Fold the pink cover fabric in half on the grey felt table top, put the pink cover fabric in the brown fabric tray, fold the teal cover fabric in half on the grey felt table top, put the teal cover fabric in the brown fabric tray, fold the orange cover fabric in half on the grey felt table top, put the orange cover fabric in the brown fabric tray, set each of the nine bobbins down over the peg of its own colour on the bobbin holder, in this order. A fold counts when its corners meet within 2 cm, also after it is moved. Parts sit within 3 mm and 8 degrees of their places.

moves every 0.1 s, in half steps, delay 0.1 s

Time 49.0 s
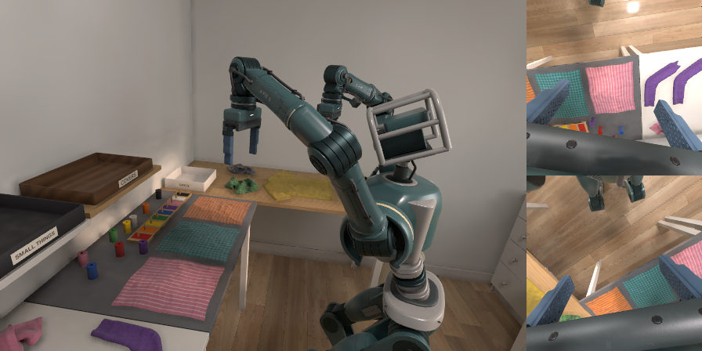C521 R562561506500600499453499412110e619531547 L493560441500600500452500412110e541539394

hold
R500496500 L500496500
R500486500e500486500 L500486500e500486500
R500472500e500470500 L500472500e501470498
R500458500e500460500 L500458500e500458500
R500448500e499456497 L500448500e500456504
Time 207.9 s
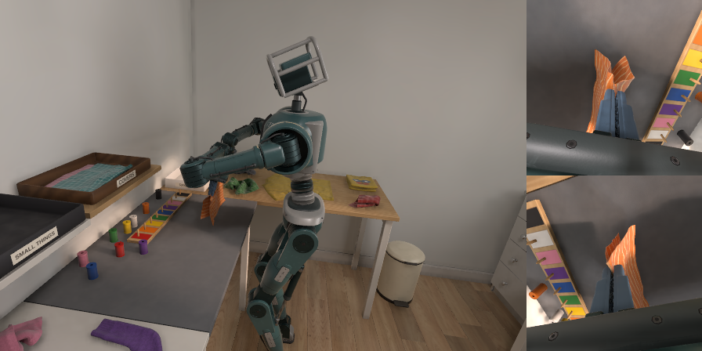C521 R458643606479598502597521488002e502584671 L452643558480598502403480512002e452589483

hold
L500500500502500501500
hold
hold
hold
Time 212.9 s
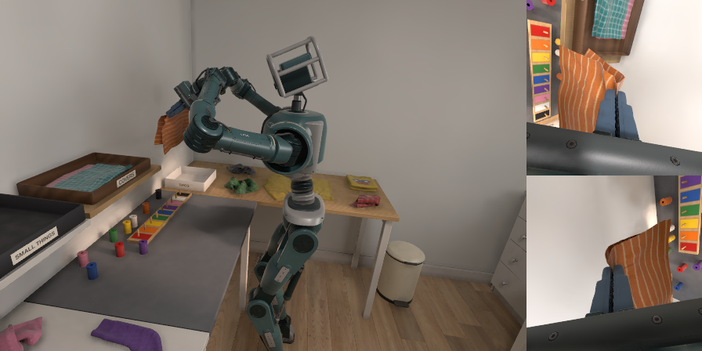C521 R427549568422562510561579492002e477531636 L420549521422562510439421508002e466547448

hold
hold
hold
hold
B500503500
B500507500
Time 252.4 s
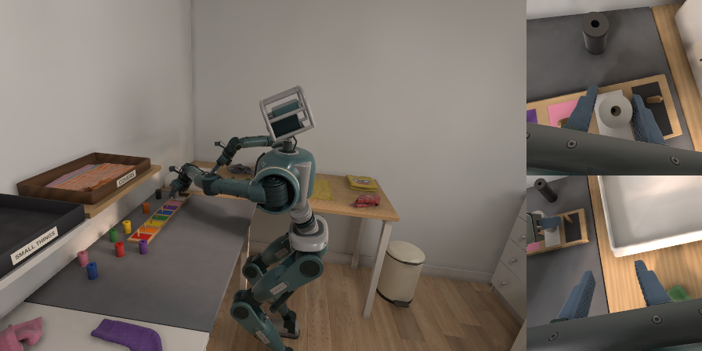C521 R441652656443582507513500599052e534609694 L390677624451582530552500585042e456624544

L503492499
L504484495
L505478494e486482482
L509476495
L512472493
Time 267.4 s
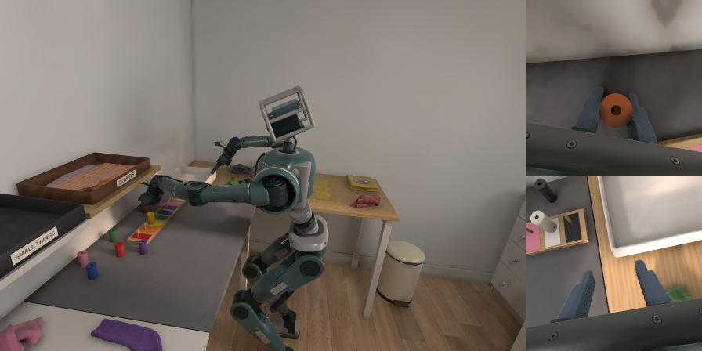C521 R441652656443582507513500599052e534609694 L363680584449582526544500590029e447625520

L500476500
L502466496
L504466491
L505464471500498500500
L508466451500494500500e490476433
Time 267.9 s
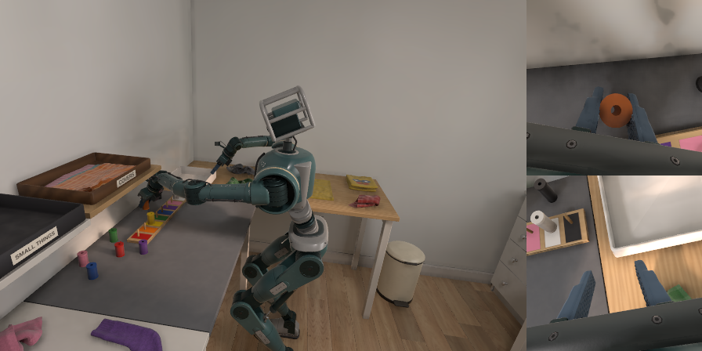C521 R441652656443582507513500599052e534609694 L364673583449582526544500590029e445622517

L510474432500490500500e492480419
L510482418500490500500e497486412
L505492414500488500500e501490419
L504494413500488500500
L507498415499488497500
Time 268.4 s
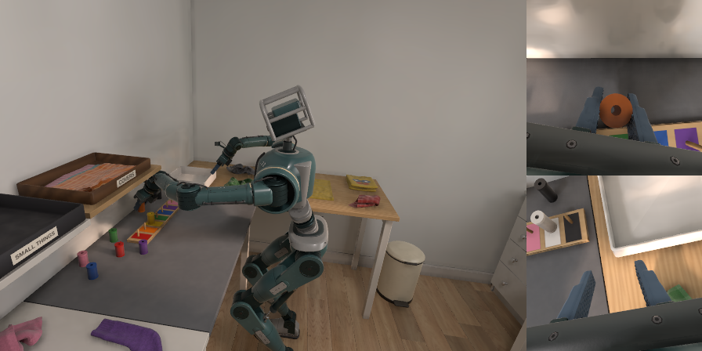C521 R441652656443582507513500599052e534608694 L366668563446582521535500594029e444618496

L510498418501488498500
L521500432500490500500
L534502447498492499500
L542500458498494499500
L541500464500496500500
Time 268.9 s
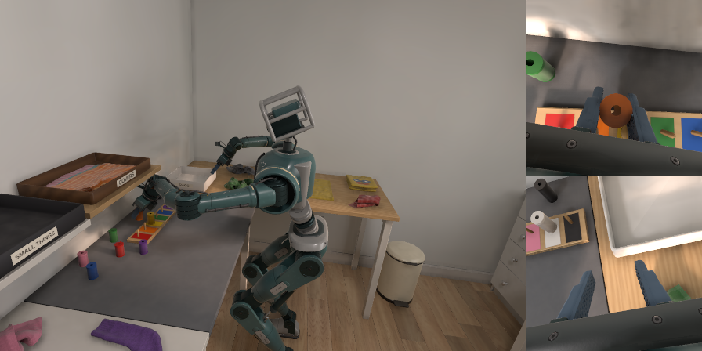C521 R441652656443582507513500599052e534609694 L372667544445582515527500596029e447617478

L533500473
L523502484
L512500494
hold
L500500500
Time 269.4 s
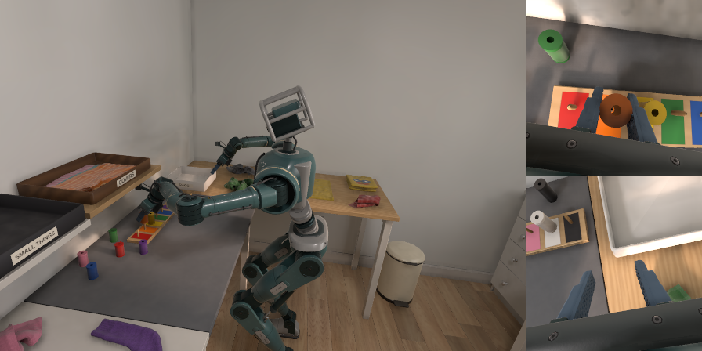C521 R441652656443582507513500599052e534609694 L379667539444582515525500597029e451617469

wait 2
L500506500
L500512500
L500514500
L500512500
L500514500
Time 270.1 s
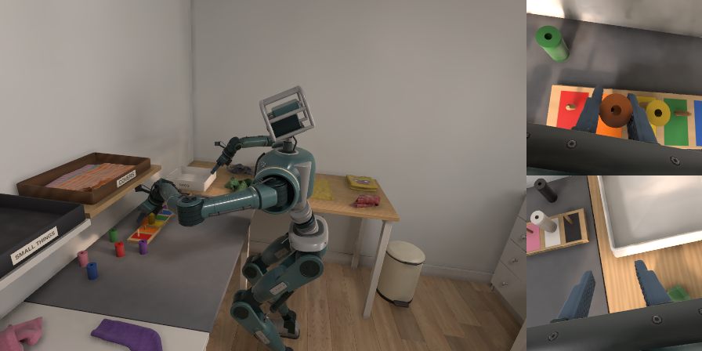C521 R441652656443582507513500599052e534609694 L379670539444582515525500597029e451618469

L500520500
L500522500
L500524500
L500522500
L500520500
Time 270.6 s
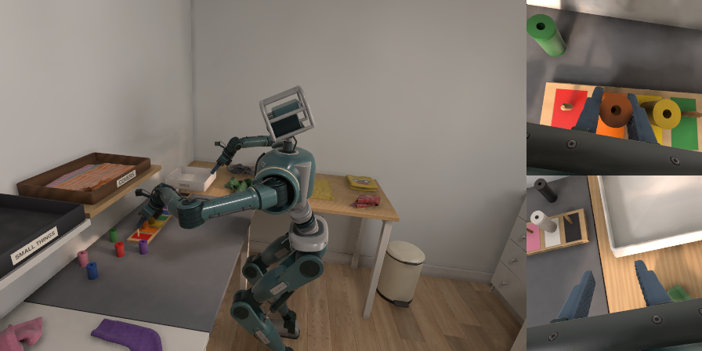C521 R441652656443582507513500599052e534609694 L379675539445582515525500597029e451620470

hold
hold
L500502500500500500511
hold
L500500500
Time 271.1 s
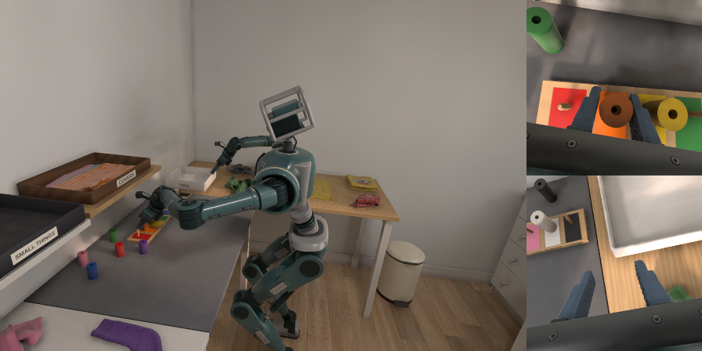C521 R441652656443582507513500599052e534609694 L379677539445582515525500597040e451621470

hold
hold
L500490500
L500480500
L500474500
L503474499
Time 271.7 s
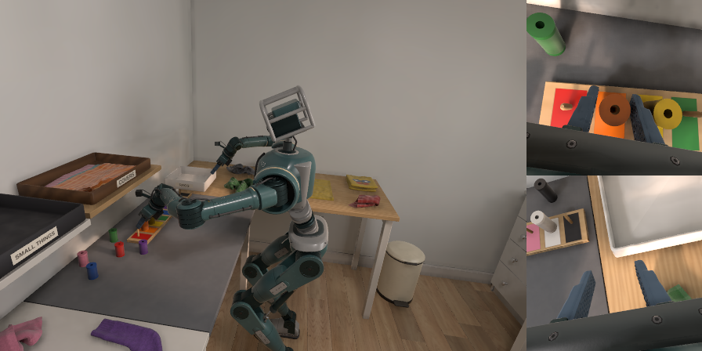C521 R441652656443582507513500599052e534609694 L379674539444582515525500597040e451620470

L503466499
L500462496500498500500
L488474479500494500500
L477492460500492500500
L469500448500488500500e506494487
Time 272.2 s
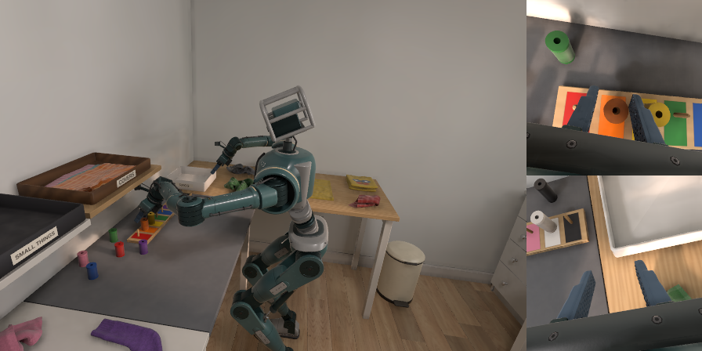C521 R441652656443582507513500599052e534609694 L378667537444582514523499597041e451617468

L468506436498486499500e507492486
L468504445498488499500
L470504455498490499500
L478502467500492500500
L487502481
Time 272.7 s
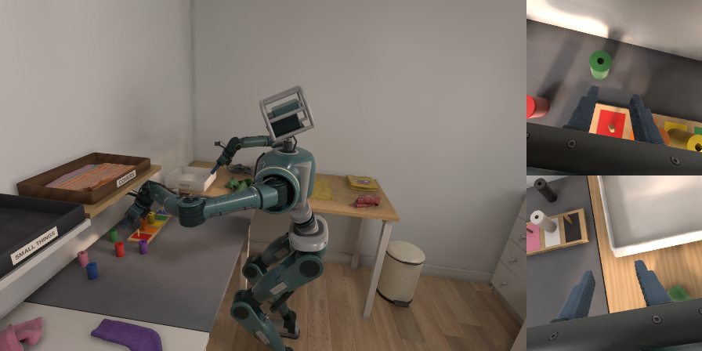C521 R441652656443582507513500599052e534608694 L369667523443582507513500599040e453616466

L494502490
hold
hold
hold
L489504495500498500500
L476508491
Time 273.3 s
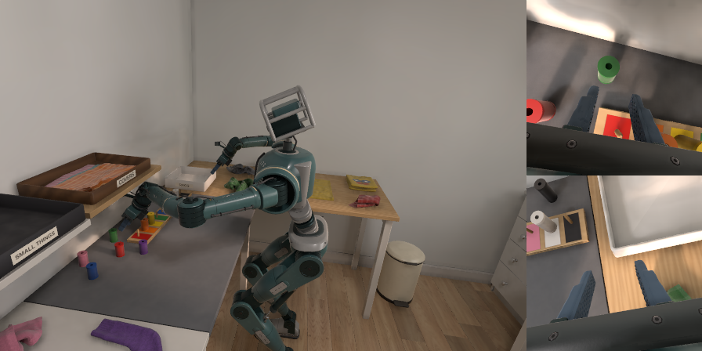C521 R441652656443582507513500599052e534608694 L368668521443582507512500599040e453616465

L466516488500498500500
L460522490500498500500
L466524493
L473522496
L479520499
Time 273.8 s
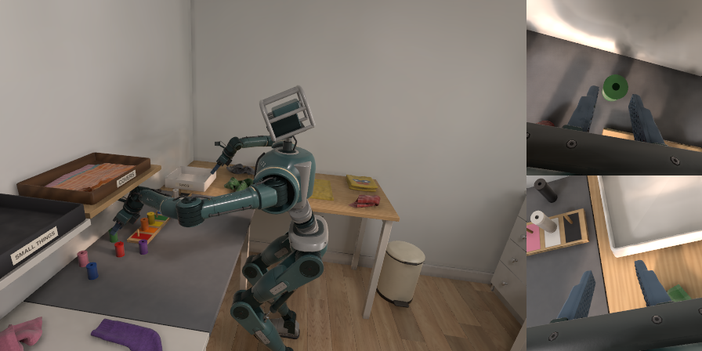C521 R441652656443582507513500599052e534608694 L360672518443582506510500600040e451619471

L482520500
L483522503
L483522503
L486520502
L490516502
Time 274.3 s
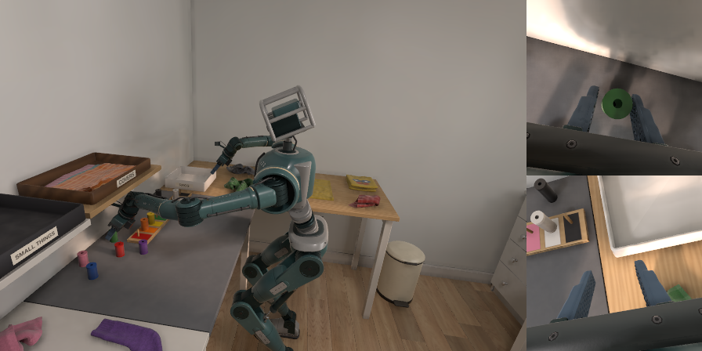C521 R441652656443582507513500599052e534608694 L354678518443582506510500600040e449622476

L495510502
hold
hold
L500500500500500500497
hold
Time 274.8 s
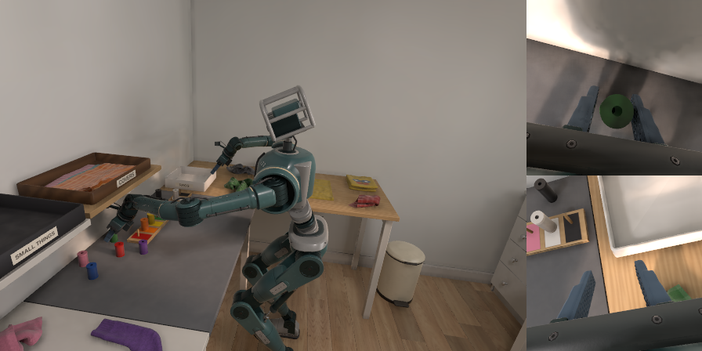C521 R441652656443582507513500599052e534608694 L353681519443582506510500600040e448623478

L500500500500500500497
L500500500500500500497
hold
L500500500500500500497
hold
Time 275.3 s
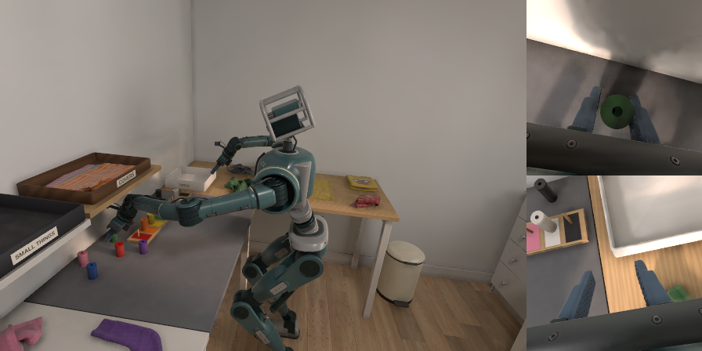C521 R441652656443582507513500599052e534608694 L353681519443582506510500600032e448623478

L500500500500500500497
hold
hold
L500500500500500500497
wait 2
L500488500
L502476501
L503468504
L505466509
L510464525500504500500
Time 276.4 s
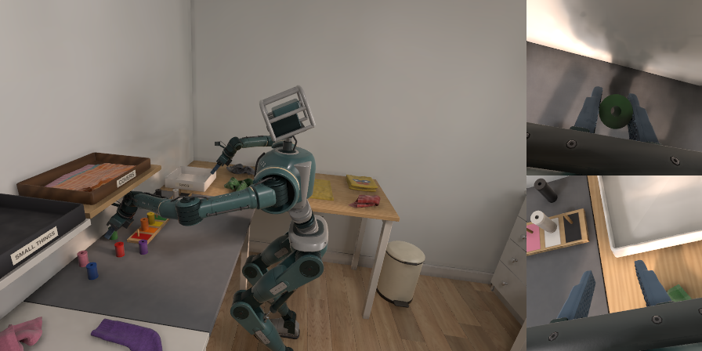C521 R441652656443582507513500599052e534608694 L353676519443582506510500600031e448621477

L518468546500508500500
L525476565500512500500
L528480577500514500500e494486517
L528488582500514500500e489488528
L525492583500514500500e488492534
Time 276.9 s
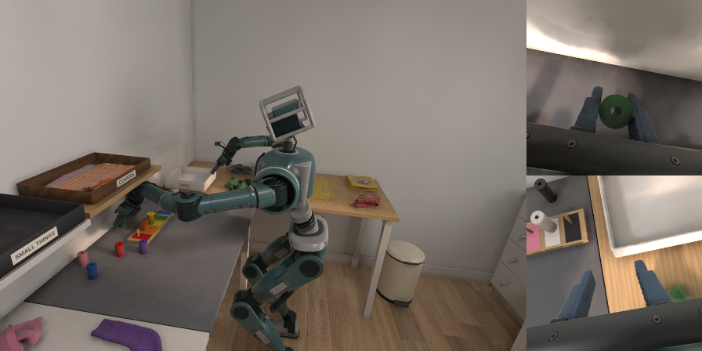C521 R441652656443582507513500599052e534608694 L358669533444582511518500598031e447618479

L522496584500514500500
L524496584500514500500
L530498581500512500500
L537500577500512500500
L545500568500512500500
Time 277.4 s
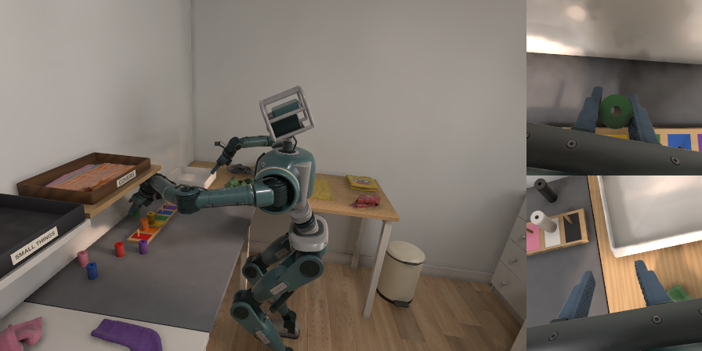C521 R441652656443582507513500599052e534609694 L365667555445582517530500595031e445617489

L552500558501510498500
L555500537501508498500
L552500516
L539502501500502500500
L526500497
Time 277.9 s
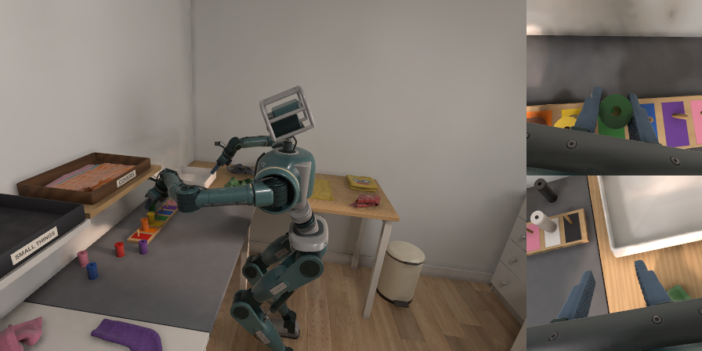C521 R441652656443582507513500599052e534609694 L379667568447582522538500593031e444617491

L512500497
L504500500
hold
L500500500
hold
L498506499
L498512499
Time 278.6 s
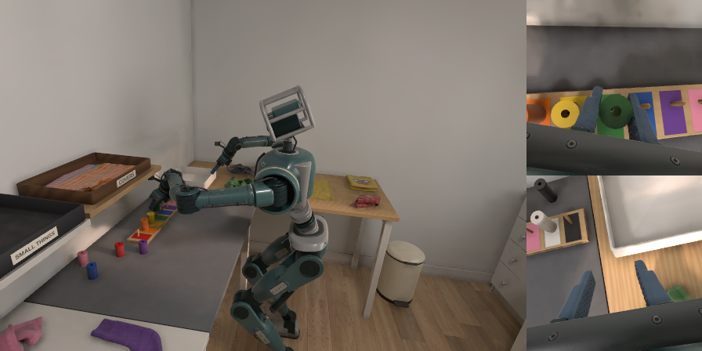C521 R441652656443582507513500599052e534609694 L383667568447582522538500592031e445617489

L500514500
L500512500
L500514500
L500520500
L500524500e501506503
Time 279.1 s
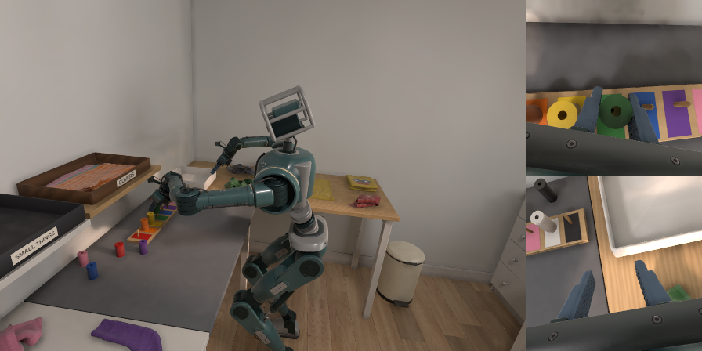C521 R441652656443582507513500599052e534609694 L382671568447582522538500592031e445619489

L500524500e501506503
L500522500e502508501
L500520500e502510501
Le500502500
L501504498
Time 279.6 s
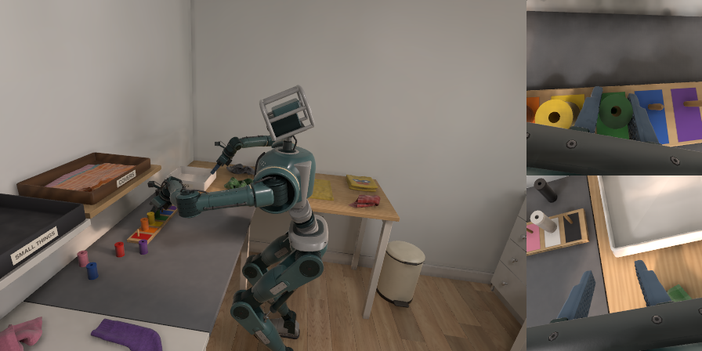C521 R441652656443582507513500599052e534608694 L382677568447582522538500592031e445621490

hold
hold
L500502500500500500509
hold
hold
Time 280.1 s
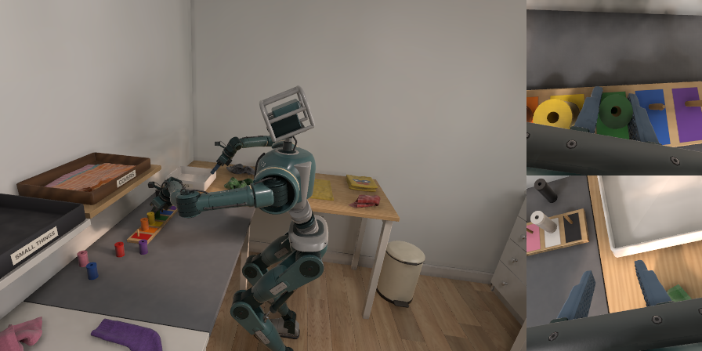C521 R441652656443582507513500599052e534609694 L382677568447582522538500592033e445621490

L500498500
L500496500
L503488499
L505480498
L506472496
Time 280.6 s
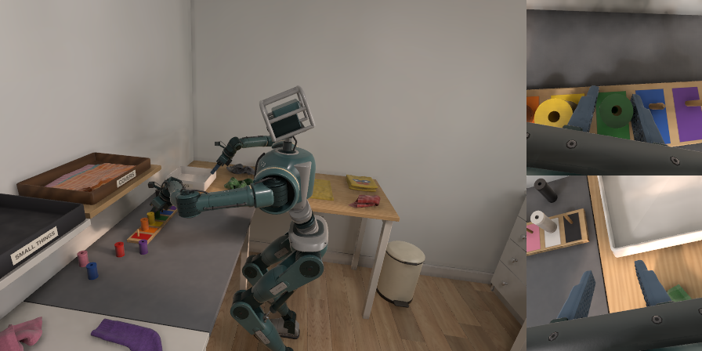C521 R441652656443582507513500599052e534609694 L383676567447582522538500592040e445621489

L509470495
L517466492
L526464488
L533476473500498500500
L537492454500494500500
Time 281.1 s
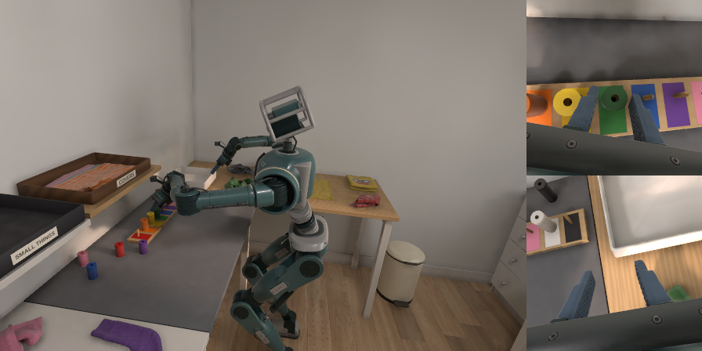C521 R441652656443582507513500599052e534609694 L387668566447582522538500592040e445617485

L533498434500488500500
L525498419500484500500
L520500412500482500500
L519502409500482500500
L520502412499484497500
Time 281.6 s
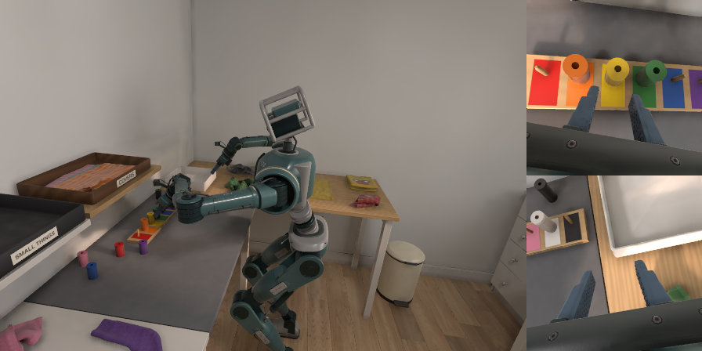C521 R441652656443582507513500599052e534609694 L395666547444582516527500596040e451616468

L520502412499484497500
L518504411500482500500
L516506410500484500500
L516506410498484499500e548490445
L512504413498484499500
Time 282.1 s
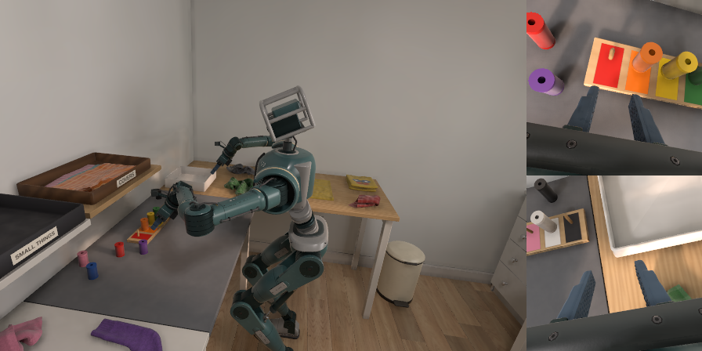C521 R441652656443582507513500599052e534609694 L400667523443582507512499599040e463616451

L509504420500486500500
L508508433500488500500
L504504453500492500500
L502502472500496500500
hold
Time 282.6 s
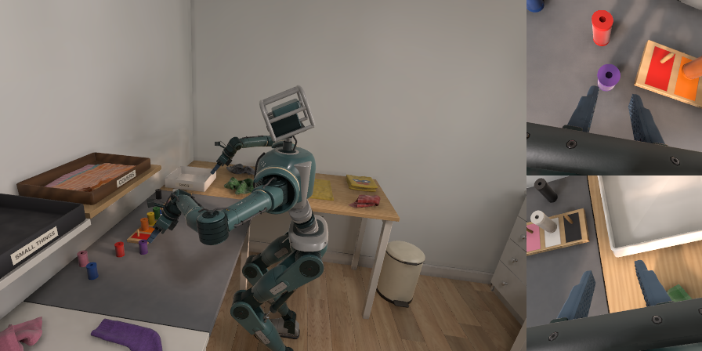C521 R441652656443582507513500599052e534608694 L402669504442582501500500600040e474614441

hold
L500500500
hold
L498502499
L492506498500498500500
L484512497
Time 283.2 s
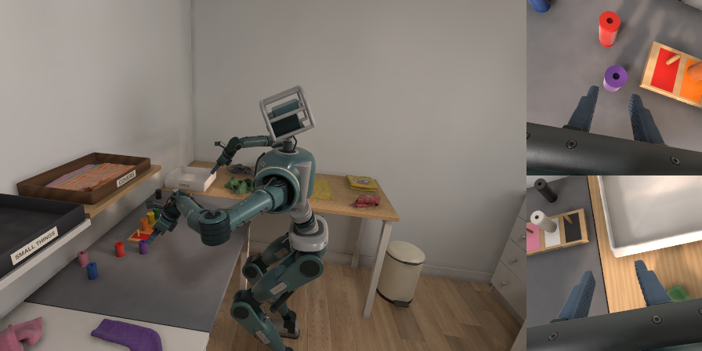C521 R441652656443582507513500599052e534608694 L402669502442582500500500600040e475614440

L475518497
L472520498
L477520498
L481518498
L482518500
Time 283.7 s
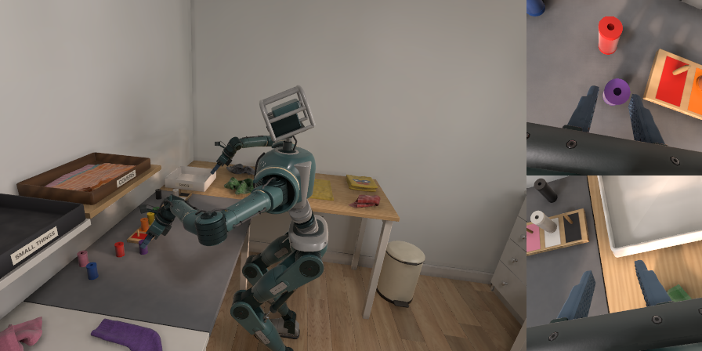C521 R441652656443582507513500599052e534608694 L396674501443582500499500600040e472616442

L482518500
L485520499
L487520500
L488518501
L491514500
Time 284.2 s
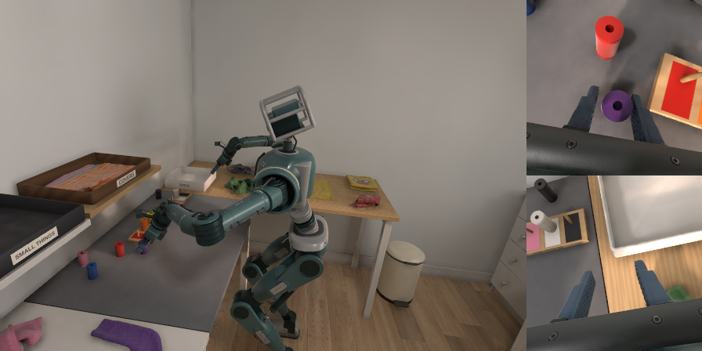C521 R441652656443582507513500599052e534608694 L392679501443582500499500600040e470618444

L496508500
hold
hold
L500500500500500500497
hold
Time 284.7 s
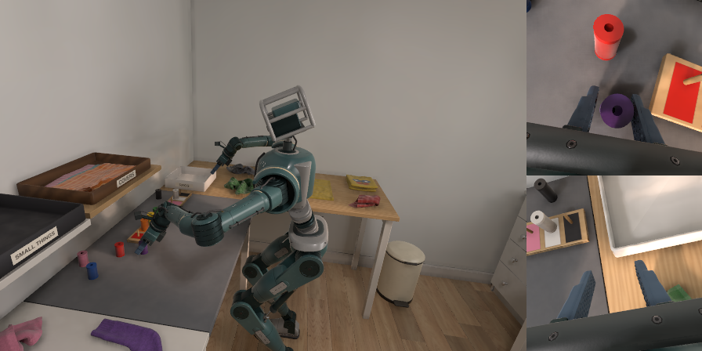C521 R441652656443582507513500599052e534608694 L391680501443582500499500600039e469619445

L500500500500500500497
hold
L500500500500500500497
hold
L500500500500500500497
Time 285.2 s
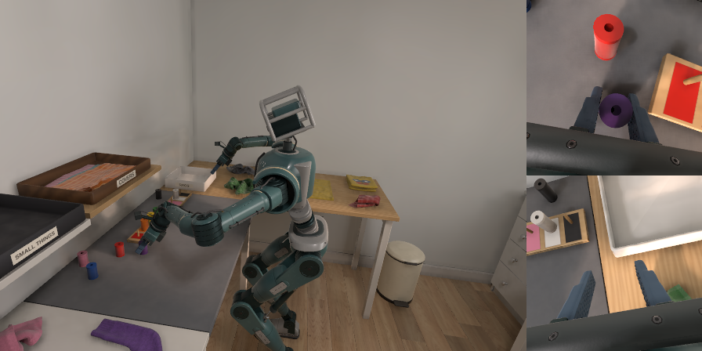C521 R441652656443582507513500599052e534608694 L391680501442582500499500600032e469619445

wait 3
L500488500
L500476500
L501468503
L503466508500502500500
L505466527500506500500
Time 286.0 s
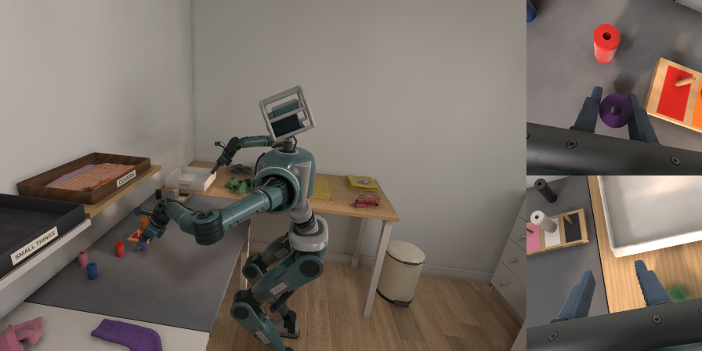C521 R441652656443582507513500599052e534608694 L391675502442582500499500600032e470618445

L510470549500508500500
L511474570500512500500e473490525
L512480581500516500500e467490533
L513488586500516500500e464496538
L512494587500516500500e461498546
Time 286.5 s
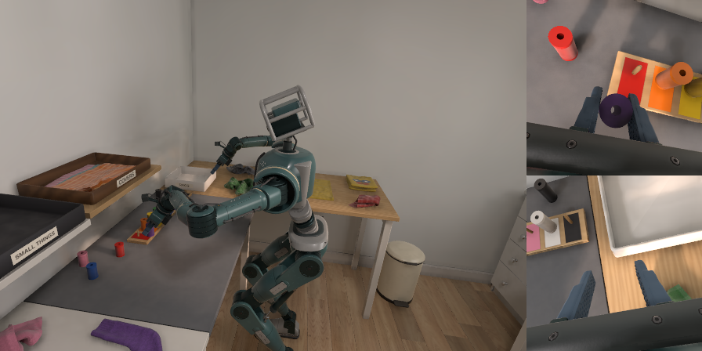C521 R441652656443582507513500599052e534608694 L394668518443582506510500599032e464615450

L512496587500514500500e462498548
L514498586500514500500e465506550
L514498586500514500500e466506553
L514502586500514500500e467504555
L512500587500514500500
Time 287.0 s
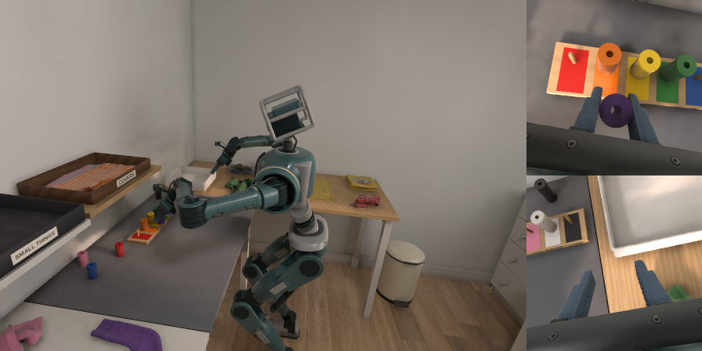C521 R441652656443582507513500599052e534608694 L397668542444582513523500597032e454616463

L512496587500514500500
L510498587500514500500
L507500588502514501500
L501500587502512501500
L497498585500512500500
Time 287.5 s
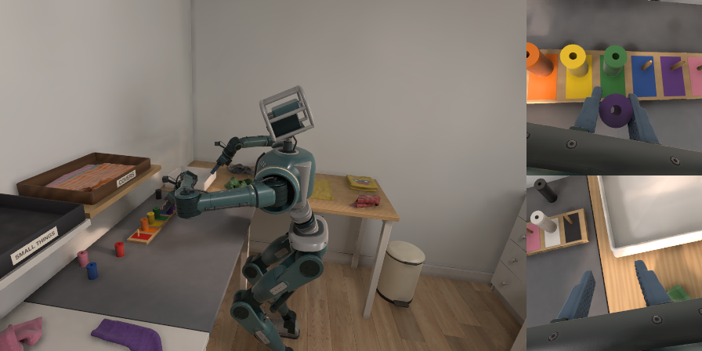C521 R441652656443582507513500599052e534608694 L400668566446582520535500594032e447617480

L492498587500512500500
L484500585500512500500
L476500579500510500500
L467500570502508501500
L457500553502506501500
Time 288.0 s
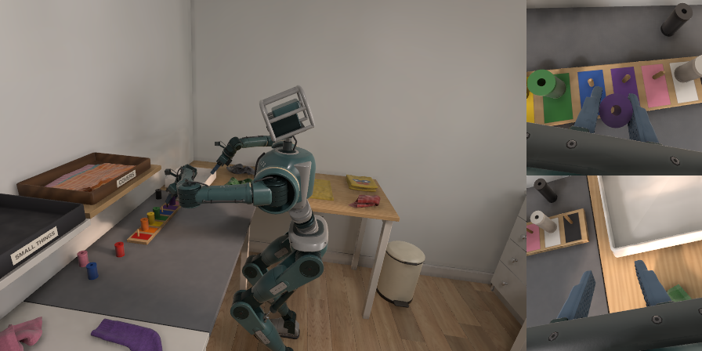C521 R441652656443582507513500599052e534608694 L395667588449582525545500589032e443617500

L455500534500502500497
L464498520
L479498512
L489498504
L496500500
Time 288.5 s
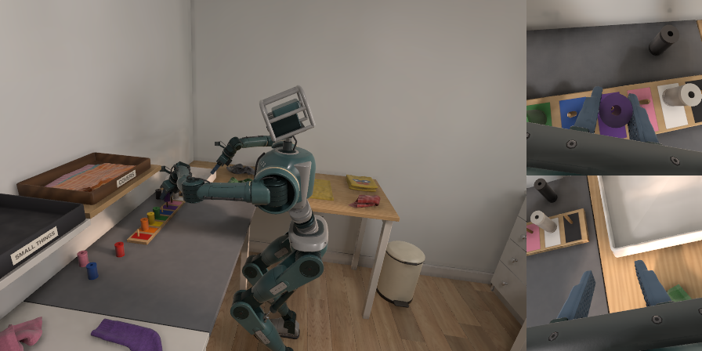C521 R441652656443582507513500599052e534608694 L386667596449582526546500589031e444618512

hold
hold
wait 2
L500506500
L502510501
L502512501
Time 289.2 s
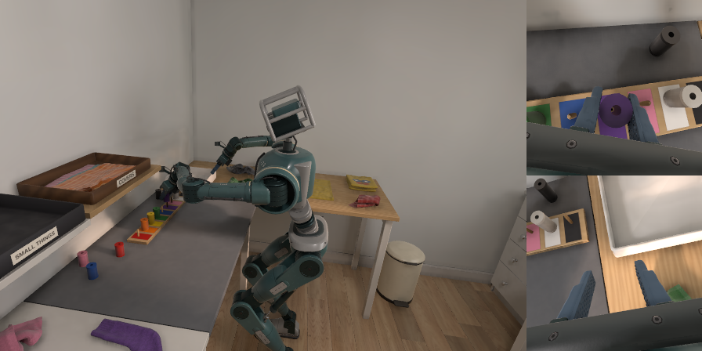C521 R441652656443582507513500599052e534608694 L386668596449582526546500589031e444618512

L500512500
L500516500
L500520500
L500522500
L500524500
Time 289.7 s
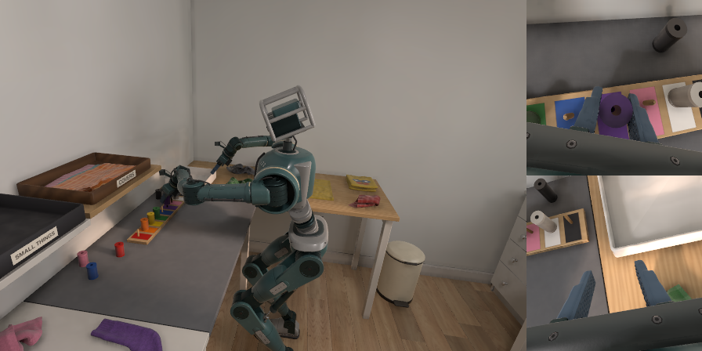C521 R441652656443582507513500599052e534608694 L386673596449582527546500589031e444620513

L500522500
L500518500
L500510500
L500504500
hold
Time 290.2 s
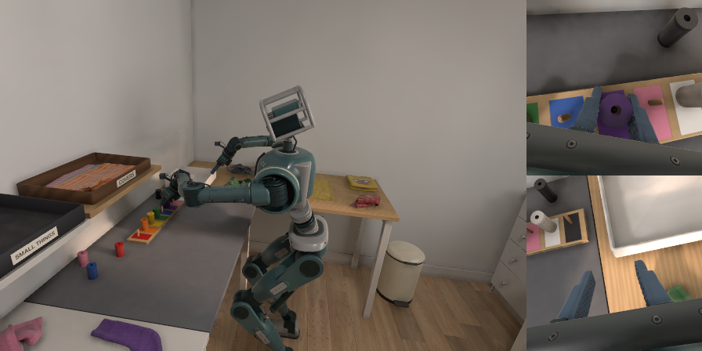C521 R441652656443582507513500599052e534608694 L386677596449582527546500589031e445623513

hold
L500500500500500500509
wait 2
L500500500
L503496499
L504486497e497488496
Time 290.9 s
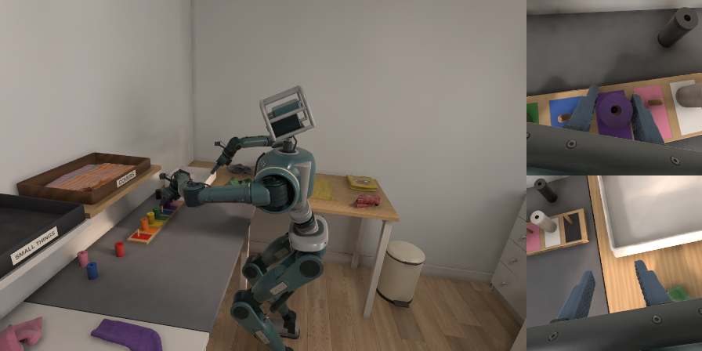C521 R441652656443582507513500599052e534608694 L386677596449582527546500589040e445623513

L505476498e496482494
L509474495e495482491
L512472493
L517466488
L526470482
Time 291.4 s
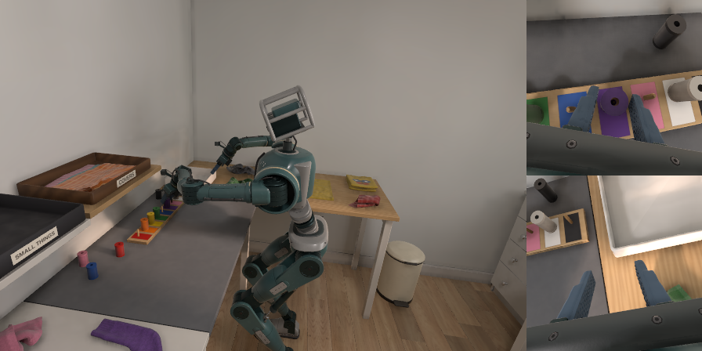C521 R441652656443582507513500599052e534608694 L389670594449582527546500589040e444619511

L534480470500498500500
L534492452500494500500
L524498430500490500500
L513500417498488499500
L504502413499486497500
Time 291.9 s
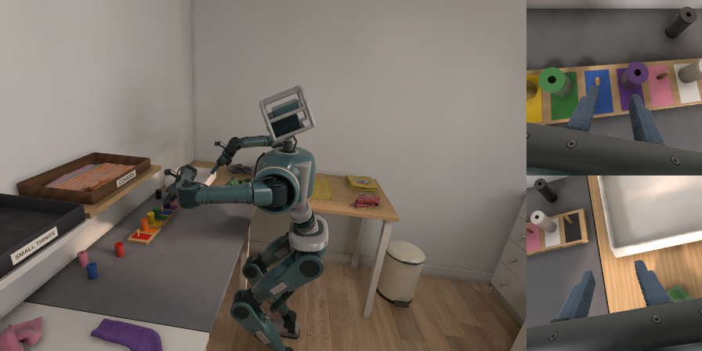C521 R441652656443582507513500599052e534608694 L396666581447582524541500591040e444617498

L497502412501486498500
L495500412500486500500
L495500413500486500500
L493502412498484499500
L490502413498486499500e523490438
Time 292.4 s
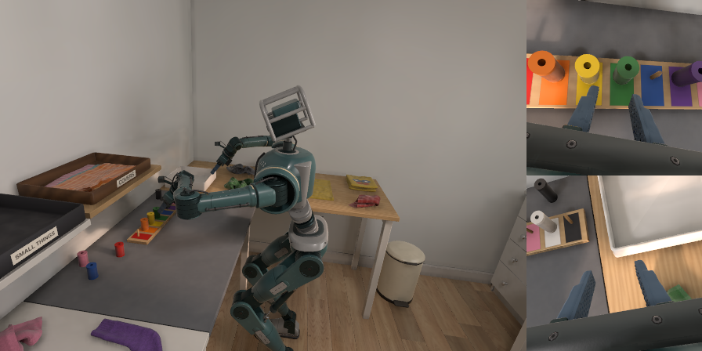C521 R441652656443582507513500599052e534608694 L396667557445582517529499596040e447616478

Re499502502 L488502413500486500500
L488500413500486500500
L487502414500486500500
L486506414500486500500
L483502414500486500500
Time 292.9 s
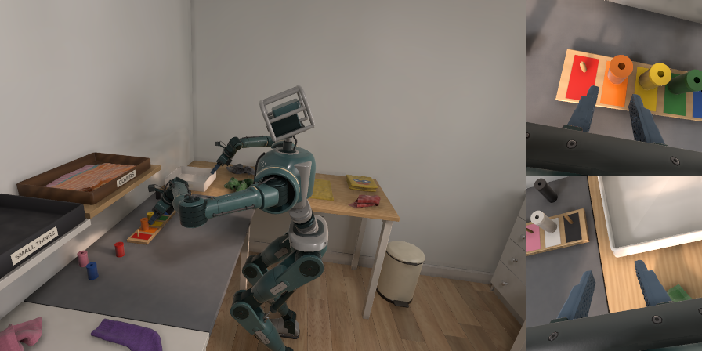C521 R441652656443582507513500599052e534609694 L393667533443582509516500599040e455614462

L483502414498486499500
L481504414498486499500
L478504416500488500500
L475504417500488500500
L475504422500488500500
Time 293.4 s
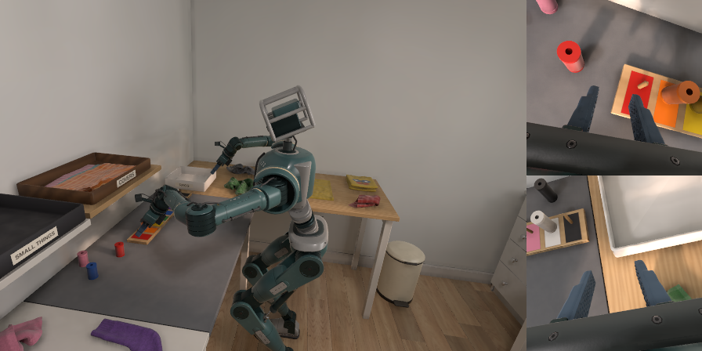C521 R441652656443582507513500599052e534609694 L387668510443582502504500600040e463615451

L478504434500490500500
L483502452500492500500
L488502470500494500500
L493500486
L498500495
